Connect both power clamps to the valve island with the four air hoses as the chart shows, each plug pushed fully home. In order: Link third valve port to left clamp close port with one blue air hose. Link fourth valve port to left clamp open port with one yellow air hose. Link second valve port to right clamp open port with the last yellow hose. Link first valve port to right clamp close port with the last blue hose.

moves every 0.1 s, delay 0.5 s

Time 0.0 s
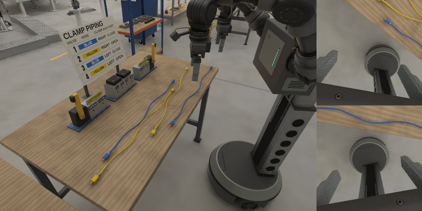C538 R582606515500600500510500599110e591535576 L531592415500600500511500599110e589525391

hold
R500498500 L500498500
R500495500e500495500 L500494500e500495500
R500489500e500489500 L500489500e500489499
R501484500e499483500 L501484500e500483499
R501479500e500479500 L501479500e500479500
R501474500e501476500 L501474500e501476502
R500473500e502475500 L500473500e501476503
R500474500e502476500 L500475500e500477503
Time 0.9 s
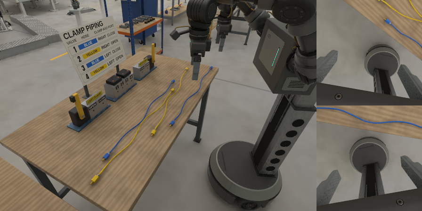C538 R582604515500600500510500599110e591533576 L531589415500600500511500599110e589523391

R500477500e501478500 L500477500e500478501
R500480500e499479500 L500479500e500479500
R500480500e499479500 L500479500e500479500
R500478500e500479500 L500479500e500479500
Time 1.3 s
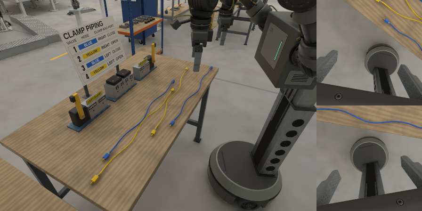C538 R582595515500600500510500599110e591526576 L531581415500600500511500599110e589516391

R500478500e500479500 L500479500e500479500
R500480500e499480500 L500480501e500480499
R500480500e500479500 L500479501e500479500
R500479500e501478500 L500478500e500479500
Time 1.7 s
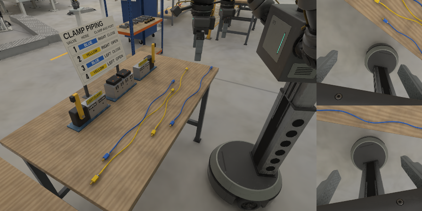C538 R582585515500600500510500599110e592515576 L531570415500600500511500599110e589504392

R500479500e500479500 L500479500e500479499
R501479500e499480500 L501480500e500479499
R501478500e500479500 L501479500e500479500
R500479500e500479500 L500479500e500479500
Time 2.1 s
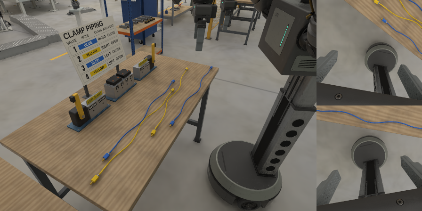C538 R582576515500600500510500599110e592506576 L531562416500600500511500599110e589496392

R500480500e500479500 L500479500e500479500
R500480501e500479500 L500479500e500479500
R500479501e500479500 L500479500e500479500
R500480500e499480500 L500480500e499480499
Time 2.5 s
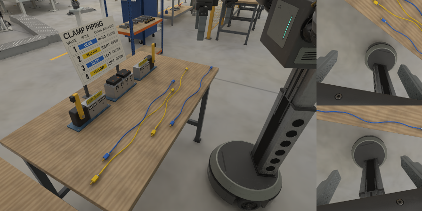C538 R582567515500600500510500599110e592497576 L531553415500600500511500599110e589487392

R500484500e497482500 L500484500e499481496
R500490500e497488500 L500490500e499487496
R500496500 L500496500
hold
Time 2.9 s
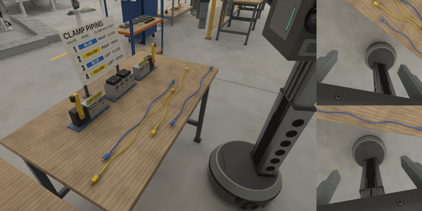C538 R582559515500600500510500599110e592490576 L531545415500600500511500599110e589480392

hold
hold
hold
R501499500 B500500501
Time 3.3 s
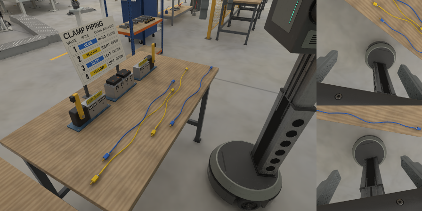C538 R582554515500600500510500599110e591483576 L531540415500600500511500599110e589473391

B500500508
B500500522
L500500498 B500500538
R500499497 L501500496 B500500552
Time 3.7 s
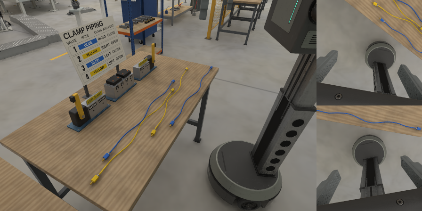C538 R582554515500600500510500599110e591483576 L531540415500600500511500599110e589473391

B500500564
R501499496 L502500496 B500500570
B500500572
B500500571
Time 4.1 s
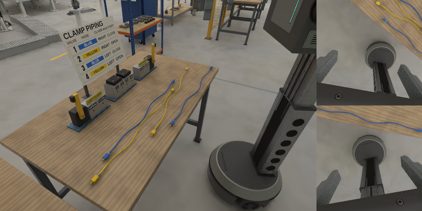C538 R580554510500600500504500600110e586483571 L535539408500600500505500600110e594473386

B500500566
R500500502 B500500556
B500500543
B500500529
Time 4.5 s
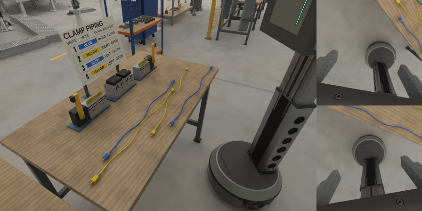C538 R577554490500600500485500599110e570483552 L553540381500600500485500599110e615473372

L498500502 B500500514
R499500503 L497499503 B504500503
L498499504 B512500499
B523500499
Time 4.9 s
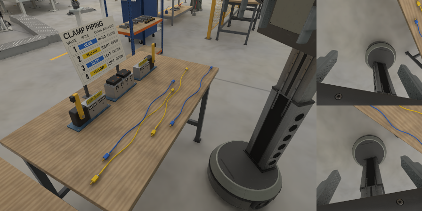C538 R578554474500600500468500595110e560483533 L572540362500600500469500595110e635473364

B532500499
B541500499
B549500499
B556500499
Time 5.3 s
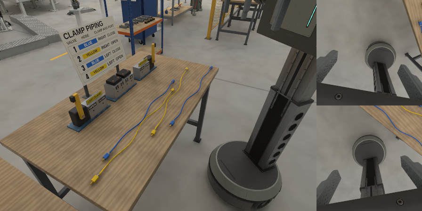C538 R577553472500600500466500594110e557483530 L574539360499600500466500594110e636473363

B560500499
B564500499
B567500499
B568500499
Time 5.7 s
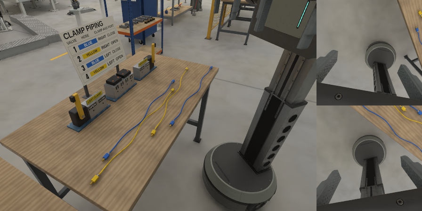C538 R561554466500600500466500594110e541483525 L558539354500600500466500594110e620473357

B568500500
B566500500
B562500500
B557500499
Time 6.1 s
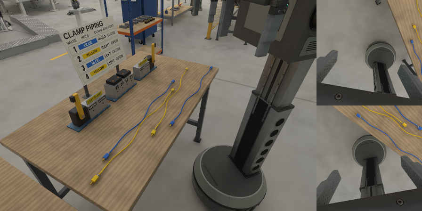C538 R535554457500600500466500594110e516483516 L532539346500600500467500594110e594473348

B551500499
B543500499
B534500500
B525500500
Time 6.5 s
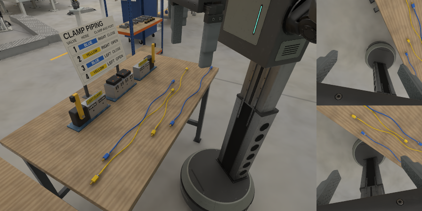C538 R508554447500600500466500594110e490483507 L505540336500600500467500594110e568473339

B516500500
B506500499
B501500494
B499500484
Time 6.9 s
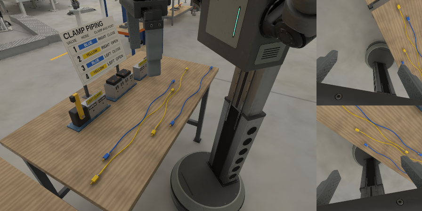C538 R490554441500600500467500594110e473483501 L486540330500600500467500594110e550473333

B500500471
R498500502 L497500502 B500500459
B500500449
R497501503 L496501503 B500500441
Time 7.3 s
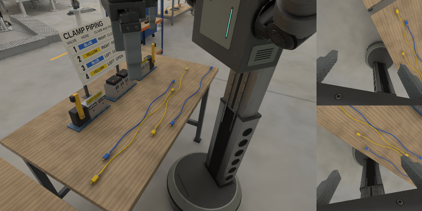C538 R487554440500600500467500594110e469483500 L482540329500600500467500595110e545473331

B500500433
B500500428
R503499501 L502498501 B499500423
L501499501 B499500421
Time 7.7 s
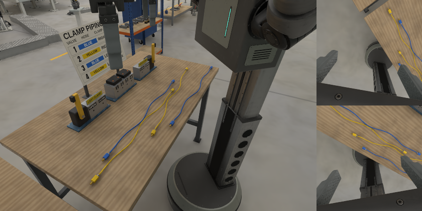C538 R487554451500600500478500597110e475483512 L470540341500600500478500598110e532473336

B500500419
B501500420
B500500422
B500500426
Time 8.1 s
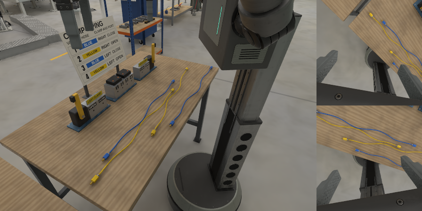C538 R488554469500600500496500600110e486483528 L452540363500600500496500600110e515473346

B500500433
B500500439
L501499498 B500500448
B500500459
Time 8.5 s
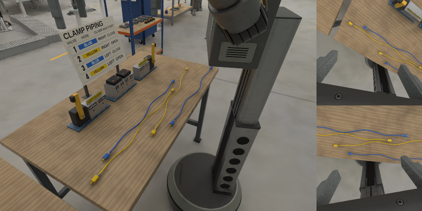C538 R496554494500600500522500598110e512483554 L433540402500600500522500597110e487473370

R499500498 B500500469
L499501497 B500500480
hold
R499500498 L500500497
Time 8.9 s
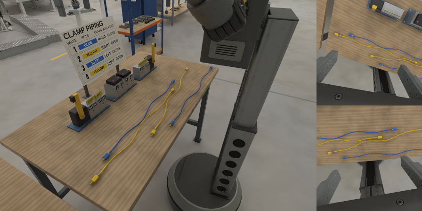C538 R506554509500600500539500592110e532483565 L427539430500600500540500592110e474473389

hold
hold
hold
hold
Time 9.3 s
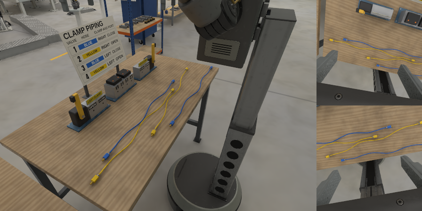C538 R509554514500600500545500589110e539483568 L425540440500600500546500589110e471473396

R506504499497504496460e502500503 L497502504504500498460e498502497
R513509496494508492460e505501507 L492505507509500495460e496505494
R521513492491513486460e506506512 L485509509515501493460e489514488
R527515490489517481460e500521519 L480511511520501491460e482523482
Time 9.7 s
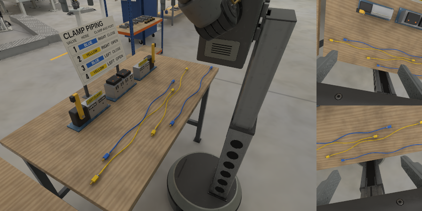C538 R509554513500600500545500589110e539483567 L425540439500600500545500589110e471473395

R530514488488520476460 L476512511525501490460
R531512488487521473466 L472512510527501490460
R531509489488521471500 L471513508528500491469
R530505489488521470500 L472513505529500492500
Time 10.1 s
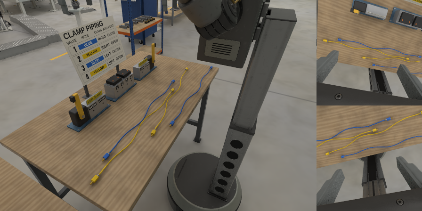C538 R513556512507600495552501586089e540483569 L424541441504600508545491589100e470474395

R527502490489521469500 L473513500530500493500
R524500491490520468500 L474514495531500494500
R520498492490519467500 L475516491531499495500
R515497494490517467500 L477518487531498497500
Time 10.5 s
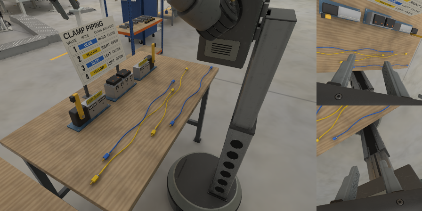C538 R527562507539587469575489565033e538500581 L412547445519587546542450576035e459490385

R511497496491516467500 L479519483530497499500
R509497498492515466500 L482520480530495500500
R508499498492513465500 L487520479527494501500
R507500498491511464500 L491518478524493502500
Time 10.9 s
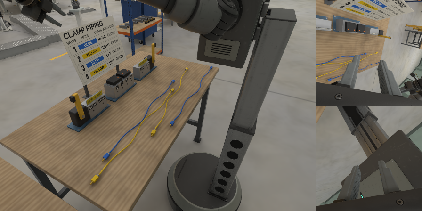C538 R537562503560558445580461546033e541523592 L401553444526558577537420548033e452511374

R506502498491509464500 L494516479521493502500
R504504498491507463500 L495516478518492503500
R501505498492506463500 L497515477516491503500
R498506498492505463500 L499514474514490503500
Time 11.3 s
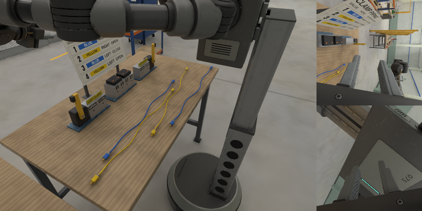C538 R540561502565525428565434537033e547543598 L394560438522526594535408518033e451529366

R494506499491505463500e545555484 L500514471512490503500
R491508500490505463500e547551481 L501513469510490504500
R488510502490504463500 L503515469508489504500
R485512504490503463500 L504517469506488504500
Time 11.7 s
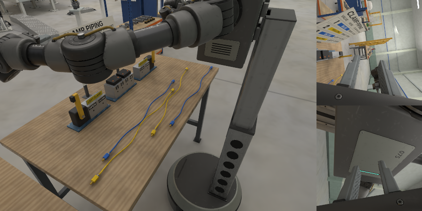C538 R542563501556478420524412540033e565577598 L391568428510497599539408494033e457554355

R481514507489503463500 L505518470504487504500
R478516508488503463500 L506520470503486504500
R476519510487502464500 L508522471502485505500
R474521512486502464500 L510524472500483505500
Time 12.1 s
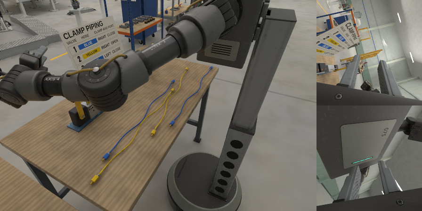C538 R538566501530445422480416551033e583598591 L392574415496483599545412487033e467568347

R472525515485502464500 L512527474498480506500e548527479
R472527517485502465500 L513529474496477506500e553527481
R471530519484501466500 L514531475495474505500
R470533521482502466500 L515534475494472504500
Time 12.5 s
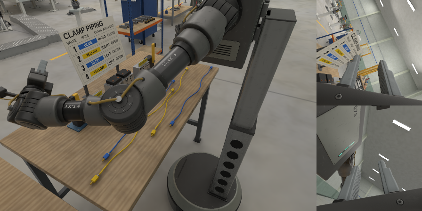C538 R530572505494427432445445563033e602611579 L394582403478479595553415493033e480580338

R470536522481502466500 L513538478493472501500
R470538522481502467500 L512542482492473498500
R470541523480503468500 L510545487492473495500
R470544523480503468500 L508547490492473493500
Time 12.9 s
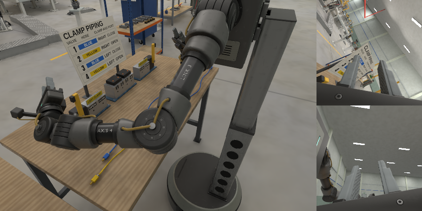C538 R518583512455428448430492571033e615618568 L400594392450481585558420516033e502591331

R471546523479504468500 L505547492492473490500
R472546522479505468500 L503544493491474488500
R473548520479506468500 L501541495492475486500
R475549518479507468500e490505494 L500539496493476484500e507523529
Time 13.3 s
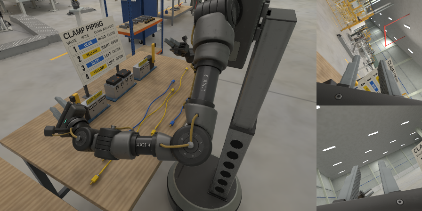C538 R506599521423445467440543568033e623621558 L405610384421490561544423546033e523603332

R477549516479508469500 L499536497494479482500e499519528
R480549515480510469500 L499534497494481480500e493517527
R485548514481512469500 L501532497495483478500
R490546512483513469500 L504531497497485477500
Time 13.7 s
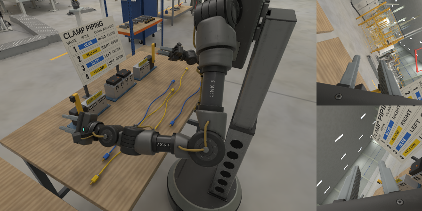C538 R496616529405473482468578554033e624623554 L407627381405507531516425564033e532611340

R496543512485515469500 L507530498499486475500
R502541513487517468500 L512531500500487474500
R512538515489518468500 L519530501500489473500
R522535516491518467500 L526530501500490471500
